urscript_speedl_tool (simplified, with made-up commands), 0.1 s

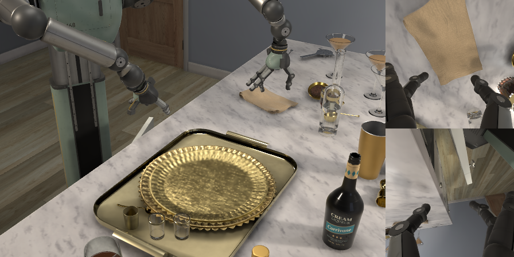R -133 806 1542, 28 78 55, -83 -9 55, 78, tips 0 -49 145, 23 103 129, 0 47 147, -23 102 129. L 324 775 1652, 0 100 -1, 98 0 18, 85, tips 0 52 145, 23 -103 129, 0 -51 147, -23 -103 129. Camera 861, 0 50 86, 100 0 0

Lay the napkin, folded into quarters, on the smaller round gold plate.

right: speedl(in_tool([0.000, 0.000, 0.000, 0.00, 0.00, 0.00]), a=5)
right: rq_move(95)
right: set_thumb([0.000, 0.000, 0.000])
right: set_index([0.000, 0.000, 0.000])
right: set_middle([0.000, 0.000, 0.000])
right: set_ring([0.000, 0.000, 0.000])
left: speedl(in_tool([0.032, 0.010, 0.011, 0.00, 0.00, -1.77]), a=5)
left: rq_move(81)
left: set_thumb([0.000, 0.000, 0.000])
left: set_index([0.000, 0.000, 0.000])
left: set_middle([0.000, 0.000, 0.000])
left: set_ring([0.000, 0.000, 0.000])
